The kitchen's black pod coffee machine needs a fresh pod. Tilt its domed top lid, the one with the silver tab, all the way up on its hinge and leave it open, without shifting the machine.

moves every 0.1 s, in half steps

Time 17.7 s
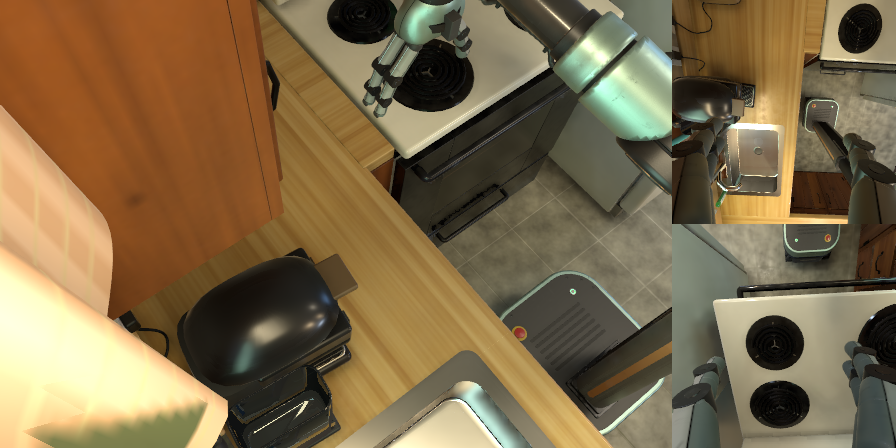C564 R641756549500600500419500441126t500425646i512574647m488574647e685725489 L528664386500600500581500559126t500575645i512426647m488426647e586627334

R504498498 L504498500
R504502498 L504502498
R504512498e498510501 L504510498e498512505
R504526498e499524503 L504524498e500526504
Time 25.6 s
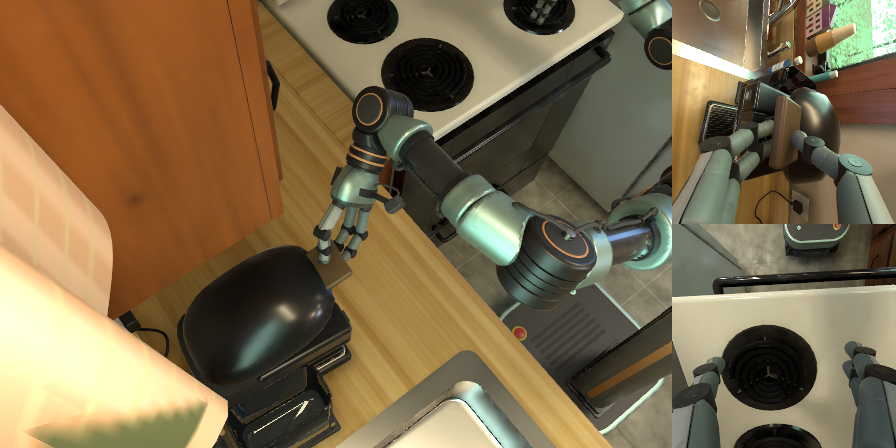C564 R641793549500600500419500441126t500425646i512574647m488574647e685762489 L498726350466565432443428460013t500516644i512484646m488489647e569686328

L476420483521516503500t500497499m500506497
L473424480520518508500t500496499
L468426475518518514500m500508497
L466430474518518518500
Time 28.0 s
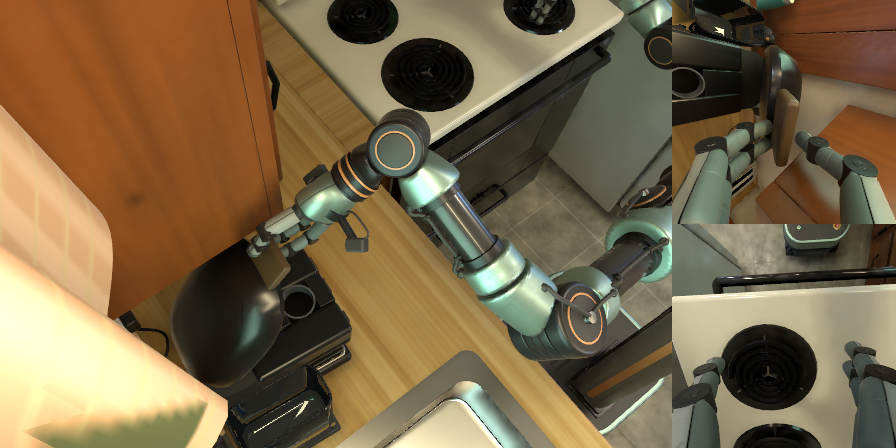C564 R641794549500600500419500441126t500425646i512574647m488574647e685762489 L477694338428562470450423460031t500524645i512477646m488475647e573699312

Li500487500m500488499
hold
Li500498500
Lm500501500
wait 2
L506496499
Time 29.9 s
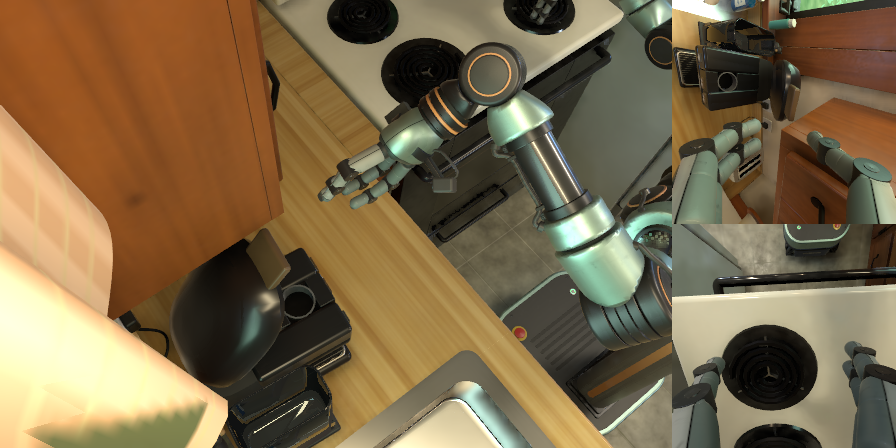C564 R641794549500600500419500441126t500425646i512574647m488574647e685762489 L503677350428562470450423460049t500534645i512467646m488467647e589678311

hold
hold
hold
hold
hold
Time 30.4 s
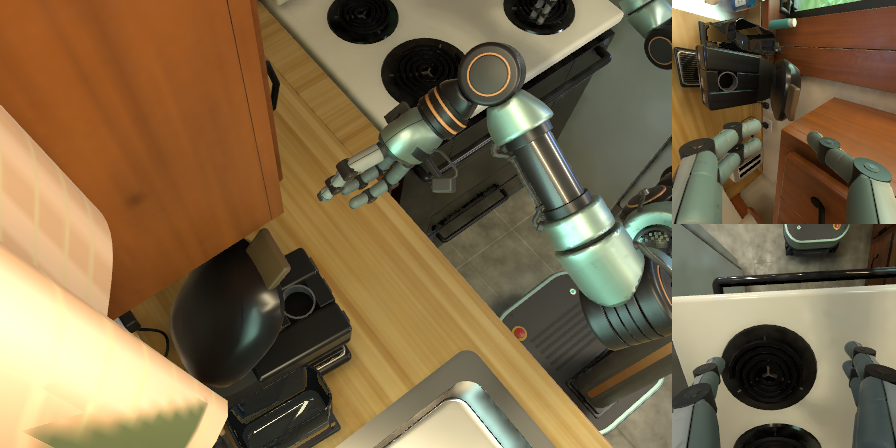C564 R641793549500600500419500441126t500425646i512574647m488574647e685762489 L503677349428562470450423460049t500534645i512467646m488467647e589678311

L505498497
hold
hold
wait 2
L504496500
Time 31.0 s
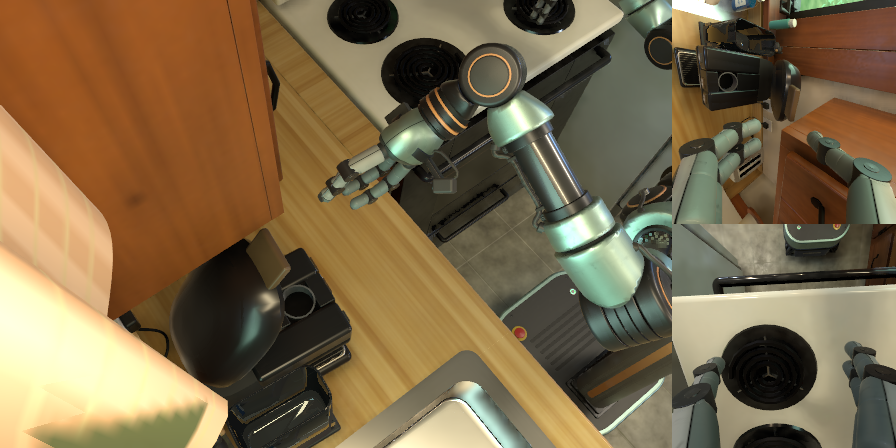C564 R641794549500600500419500441126t500425646i512574647m488574647e685762489 L503677349428562470450423460049t500534645i512467646m488467647e589678311

hold
hold
hold
hold
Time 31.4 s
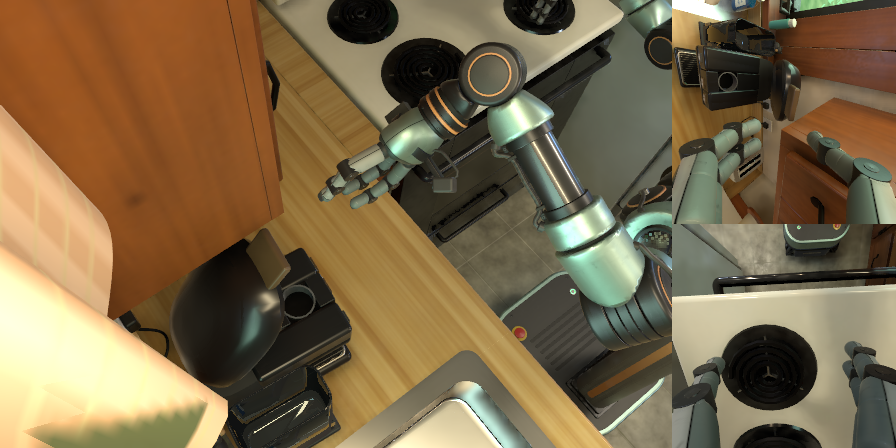C564 R641794549500600500419500441126t500425646i512574647m488574647e685762489 L503677349428562470450423460049t500534645i512467646m488467647e589678311

hold
hold
hold
hold
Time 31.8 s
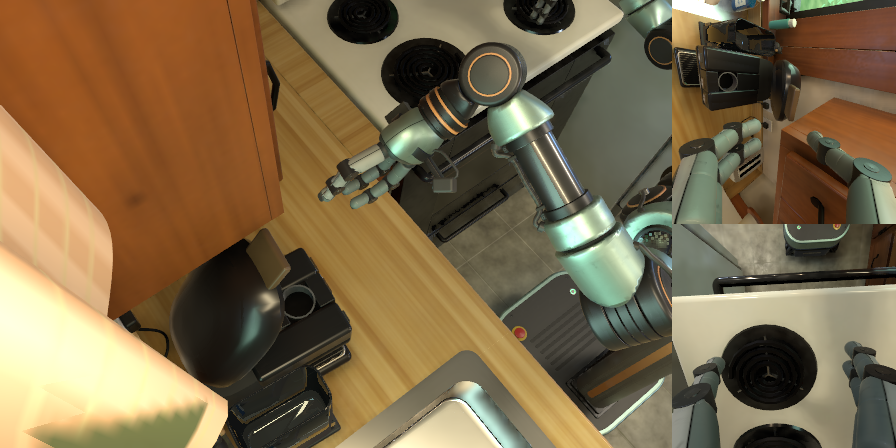C564 R641794549500600500419500441126t500425646i512574647m488574647e685762489 L503677349428562470450423460049t500534645i512467646m488467647e589678311

done
